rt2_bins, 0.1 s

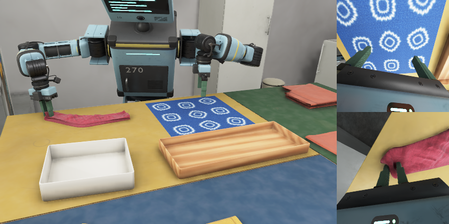R 457 -408 15, 5 12 -99, 35 93 13, 20. L 419 276 128, 0 0 -100, 100 0 0, 110. Base. Camera 1650 88 546, -92 3 -40, 2 100 2

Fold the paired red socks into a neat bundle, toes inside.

0 129 130 128 128 128 128 233 128 128 128 128 128 128 0 128 128 128
